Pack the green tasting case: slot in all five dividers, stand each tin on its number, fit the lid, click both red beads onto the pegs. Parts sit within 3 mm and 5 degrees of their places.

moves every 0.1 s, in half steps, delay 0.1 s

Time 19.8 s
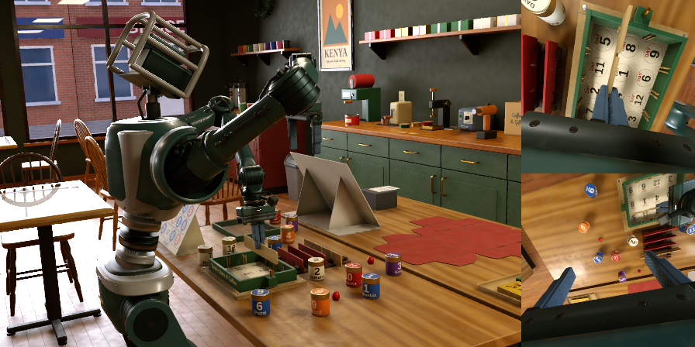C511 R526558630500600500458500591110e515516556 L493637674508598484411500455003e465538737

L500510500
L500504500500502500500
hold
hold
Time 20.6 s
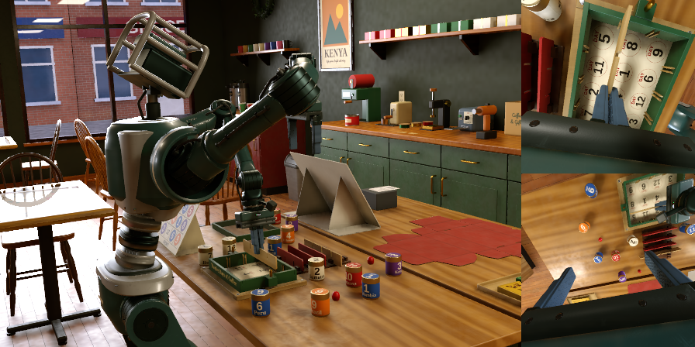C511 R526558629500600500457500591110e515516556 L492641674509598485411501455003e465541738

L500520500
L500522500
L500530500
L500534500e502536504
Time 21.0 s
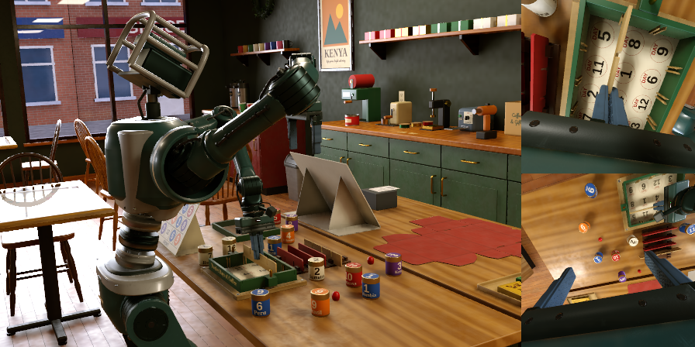C511 R526558629501600500457500591110e515516556 L492646674509598485411501455003e466546739

L500532500e499538508
L500524500e497532508
L500516500e499522504
L500510500
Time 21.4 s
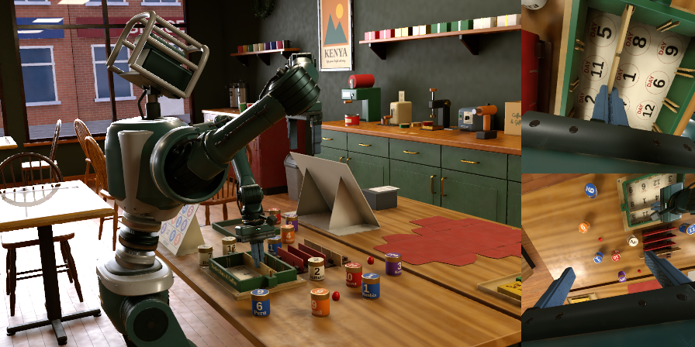C511 R526558630501600500457500591110e515516556 L492652674509598485411501455003e466554740

hold
hold
L500500500
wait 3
L500500500500500500513
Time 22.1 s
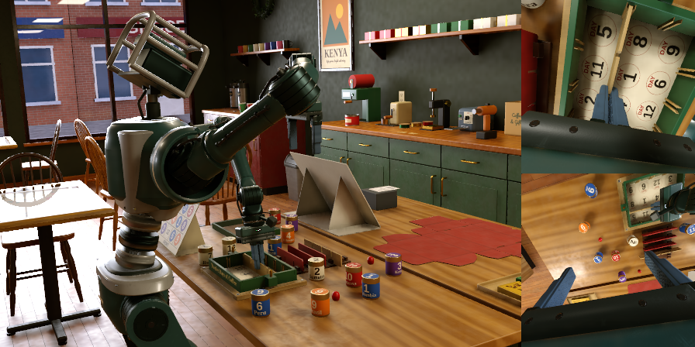C511 R526558629500600500457500591110e515516556 L492652674509598485411501455003e466555740

hold
hold
hold
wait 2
L500480500
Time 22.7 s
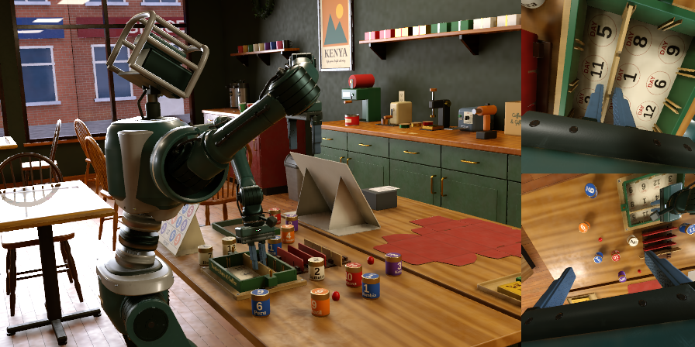C511 R526558629500600500457500591110e515516556 L492652674509598485411501455016e466555740

L502460502500500500506
L515448508502500500500
L533446520
L555458535504500503500
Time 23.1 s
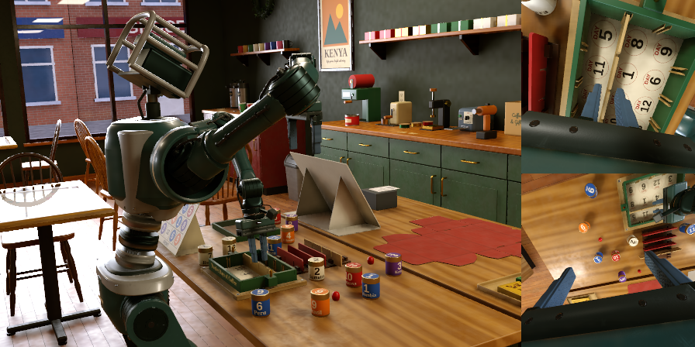C511 R526558629501600500457500591110e515516556 L494645675509599485411501455022e465550741

L575474549507500505500
L586486555509500505500
L588492555509500505500
L588496555509500505500
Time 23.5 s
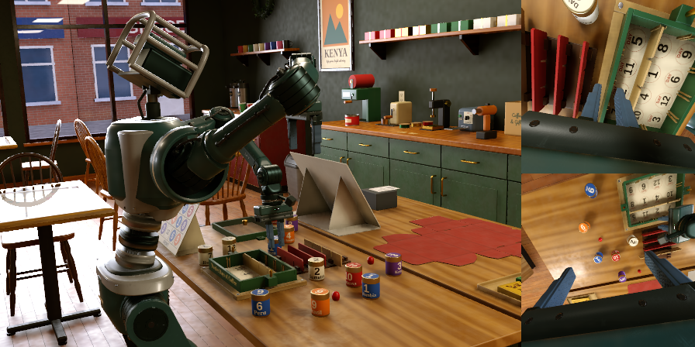C511 R526558629501600500457500591110e515516556 L506638683506599489411501455022e464547741

L588498555509500505500e525514473
L586500555508500503500
L586500555508500503500
L582502554506500503500
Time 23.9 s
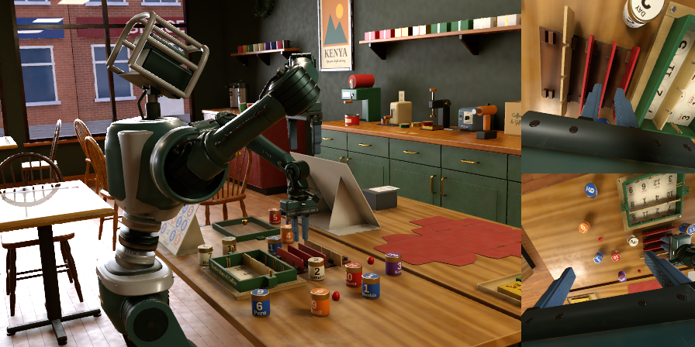C511 R526558630501600500457500591110e515516556 L525637695502600495411500455022e469551736

L573506547506500501500
L546512528
L520518512
L505518505
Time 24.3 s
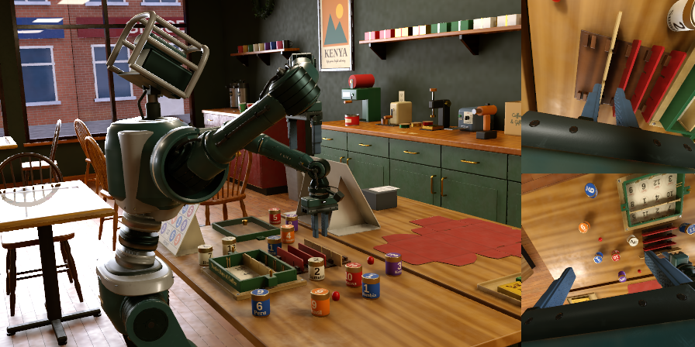C511 R526558629501600500457500591110e515516556 L542639706500600499411499455022e475558728

L502516502
hold
hold
hold
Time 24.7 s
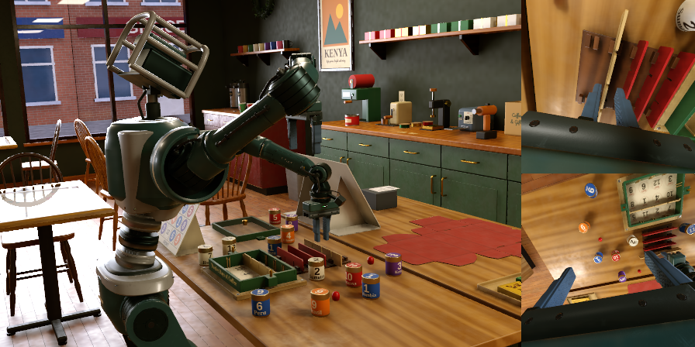C511 R526558630501600500457500591110e515516556 L542642706500600500411500455022e475560727

hold
L501516504
L499530506500498502500
L498540502
L500538500500500500500
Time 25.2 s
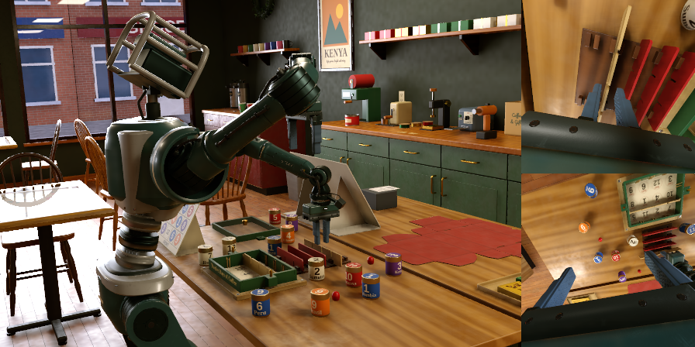C511 R526558629500600500457500591110e515516556 L542645707500600500411500454022e475562726

L500528498
L500516500
L500508500
hold
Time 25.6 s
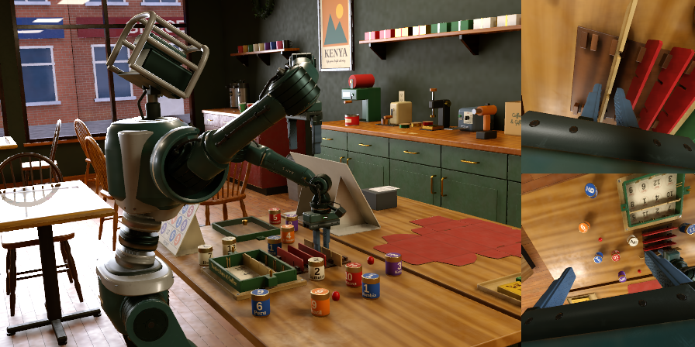C511 R526558629500600500457500591110e515516556 L542651707500600500411499454022e476566724

hold
L500500502500500500478
hold
L500500500
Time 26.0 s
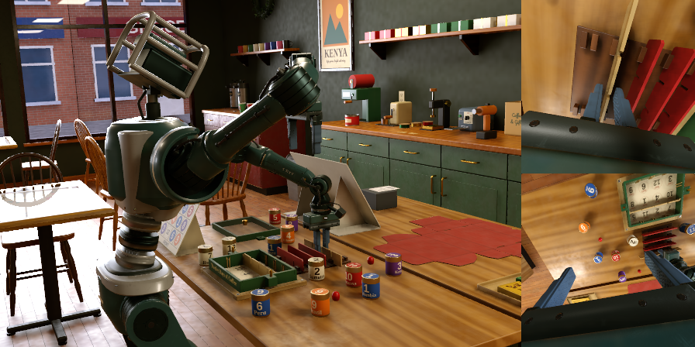C511 R526558629500600500457500591110e515516556 L542652707500600500411500454019e476567724

hold
hold
hold
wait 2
R506514517500506500460 L500478500
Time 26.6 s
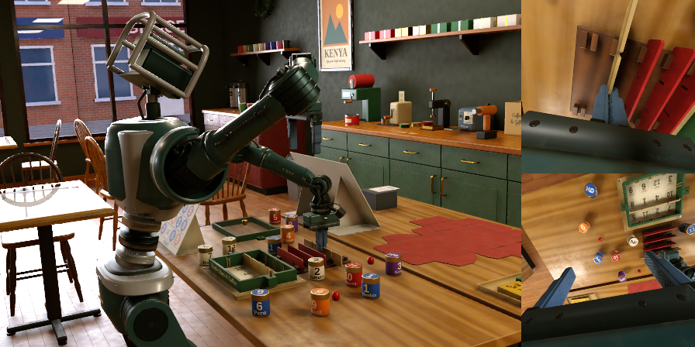C511 R526558629500600500457500591110e515516556 L542652707500600500411500454003e476567724

R515530534500512500460 L496456499
R521544552500522500460 L478440487
R526550561500532500460 L454436472e479434537
R527554565500536500460 L432446460e475432538
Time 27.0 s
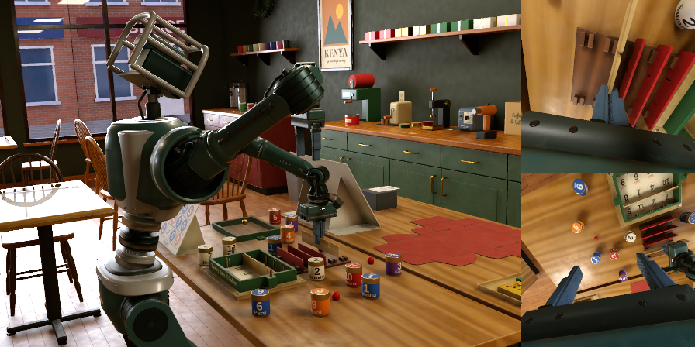C511 R528564636501600500466500594086e518516562 L540644705500600500411500454003e475560728

R527554567500538500460 L419464452
R525556567500538500460 L412478447
R523556568502538500463 L410484445
R519556568502538500500e509510571 L410490443
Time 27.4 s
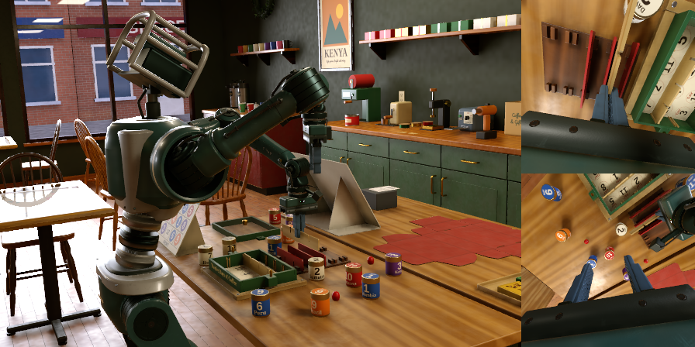C511 R535577652500600499497501600045e522517577 L522634694500600500411500454003e469548735

R515556571500536500500 L410492443
R509556571500536500500 L410496445e496472497
R505558570502538500500 L410498445e501474490
R501556570502538500500 L410500445e506482485
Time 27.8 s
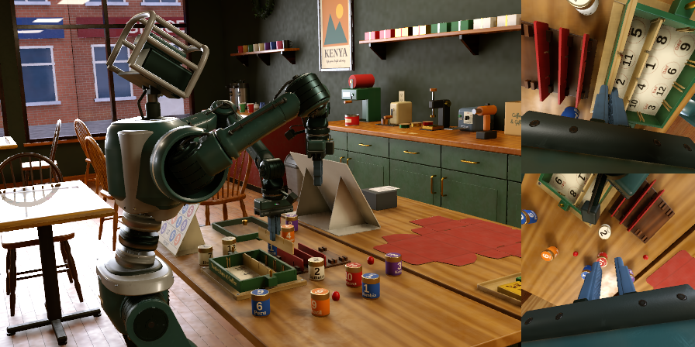C511 R538589668500600499525501597022e524521593 L502633682500600500411500454003e466541736

R497556571500536500500 L412502445500502502500e510490485
R493554571500536500500 L419508450e515492478
R489556570500536500500 L430514457
R487556570500538500500 L456520471
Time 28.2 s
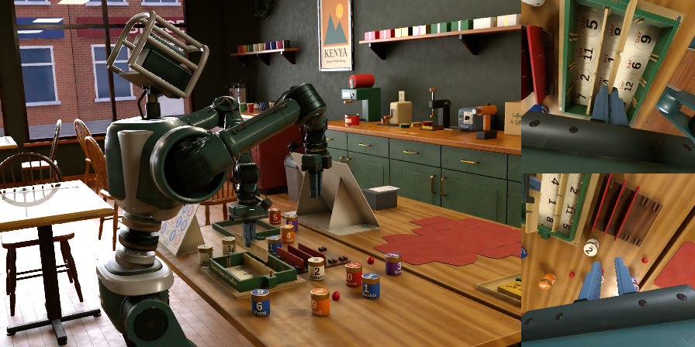C511 R537602683499600499550501586022e524527610 L484634671500600500411500455003e469538732

R487556568500538498500 L480524488
R488564562502536498500 L494522499
R491572552502536500500 L500516500
R493580537500536500500
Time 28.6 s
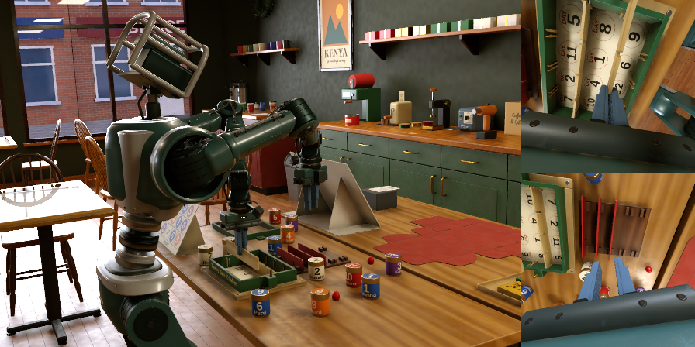C511 R535613696500600499570500571022e520537626 L480638668499600500411500455003e471541729

R495584525500536500500e492564531
R496586517502532500500e498568518
R499580508502528500500e500564512
R499562504500516498500e497550506
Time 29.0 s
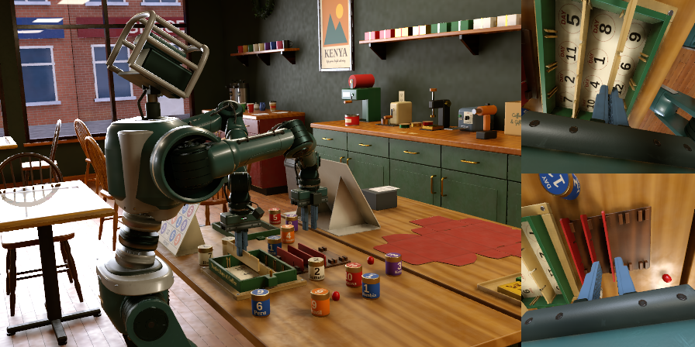C511 R534633702499600500588501548022e518551633 L480640668499600500411500455003e472542729

R500542502 L500500500
R500526500
R500516498
R500510498
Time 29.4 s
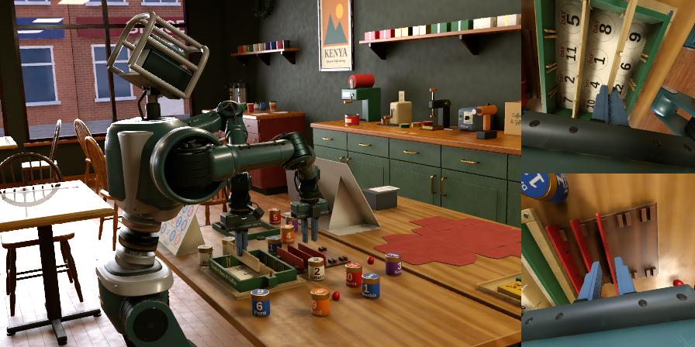C511 R533642703500600500590500544022e517559635 L480639668499600500411500455003e472542729

hold
hold
hold
R501512504 L500504500500500498500
R499526506500500502500 L498508500
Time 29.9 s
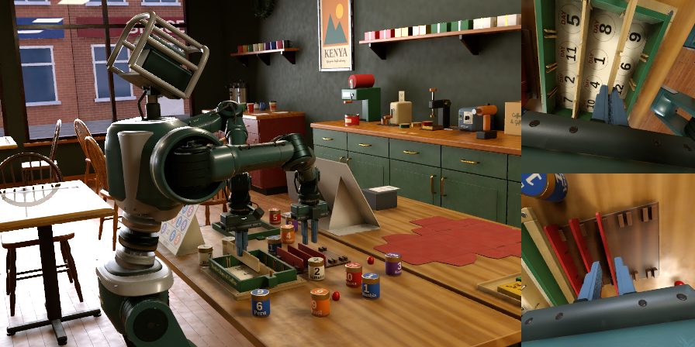C511 R533643702500600500590500544022e517560635 L480640668499600500411500455003e472542729

R499534506 L498514500500500498500
R500534502e494534499 L500518500
R500526500 L500520500
R500516500 L500524500
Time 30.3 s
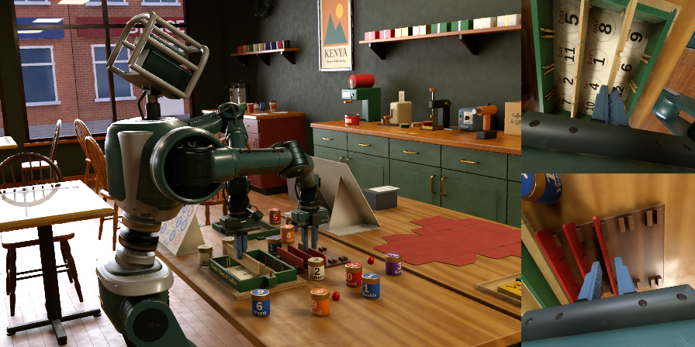C511 R533649703499600500590501545022e515566636 L480642668501600500411501455003e472544729

L500530500
L500536500
L500534500
L500528498
